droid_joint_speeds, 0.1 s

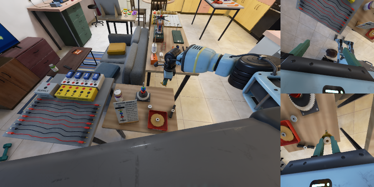R joints 105 35 -100 71 -92 74 -36, 595 -264 141, 0 0 -100, 96 -29 0, 23. L joints 43 118 7 117 126 -100 27, 309 430 510, 0 0 -100, 0 -100 0, 110. Torso joints 433. Base. Head -9 55. Camera 170 -12 652, 56 -9 -82, -16 -99 0

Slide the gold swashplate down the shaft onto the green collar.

[0.21, -0.25, 0.09, 0.19, 0.05, 0.27, 0.42, 0.90, 0.00, -0.01, -0.01, -0.01, -0.01, 0.00, -0.01, 0.00, 0.000, 0.000, 0.000, 0.00, 0.00, 0.00]
